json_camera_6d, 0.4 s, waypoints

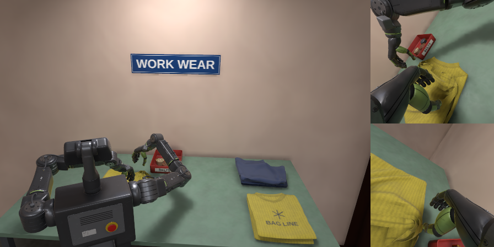R -294 249 1730, -11 92 39, -90 -25 34, 48, tips 15 15 125, 21 78 125, 4 78 126, -13 79 122, -27 81 109. L -328 335 1528, -7 93 37, -52 28 -80, 48, tips 15 -15 124, 21 -78 125, 4 -79 125, -13 -79 122, -27 -81 109. Base. Camera 994, 0 -93 -37
{"right": {"position": [-0.294, 0.249, 1.730], "rotation": [-0.411, 0.313, -0.856, -0.905, -0.255, 0.342], "gripper": 0.048, "thumb": [0.015, 0.015, 0.125], "index": [0.021, 0.078, 0.125], "middle": [0.004, 0.078, 0.126], "ring": [-0.013, 0.079, 0.122], "little": [-0.027, 0.081, 0.109]}, "left": {"position": [-0.328, 0.335, 1.528], "rotation": [0.850, 0.248, -0.465, -0.523, 0.281, -0.805], "gripper": 0.048, "thumb": [0.015, -0.015, 0.124], "index": [0.021, -0.078, 0.125], "middle": [0.004, -0.079, 0.125], "ring": [-0.013, -0.079, 0.122], "little": [-0.027, -0.081, 0.109]}, "base": [0.000, 0.000, 0.000]}

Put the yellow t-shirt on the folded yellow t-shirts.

{"right": {"position": [-0.333, 0.238, 1.753], "rotation": [-0.378, 0.348, -0.858, -0.926, -0.156, 0.344], "gripper": 0.048, "thumb": [0.015, 0.014, 0.125], "index": [0.021, 0.078, 0.126], "middle": [0.004, 0.079, 0.126], "ring": [-0.013, 0.079, 0.122], "little": [-0.027, 0.081, 0.109]}, "left": {"position": [-0.395, 0.320, 1.557], "rotation": [0.998, 0.036, -0.057, -0.067, 0.372, -0.926], "gripper": 0.049, "thumb": [0.015, -0.014, 0.125], "index": [0.021, -0.078, 0.125], "middle": [0.004, -0.079, 0.125], "ring": [-0.013, -0.079, 0.122], "little": [-0.027, -0.080, 0.110]}, "base": [0.000, 0.000, 0.000]}
